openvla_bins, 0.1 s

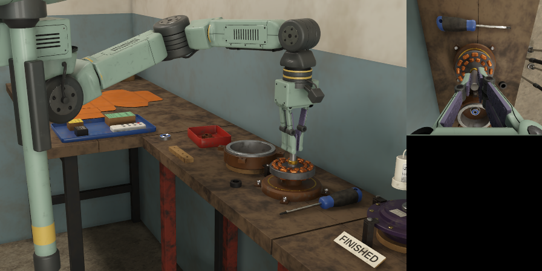R 206 18 1239, 0 96 29, -91 12 -41, 13. Base. Camera 1282, 0 -96 -28

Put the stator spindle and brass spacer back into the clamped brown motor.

128 125 127 128 128 128 1 128 128 128
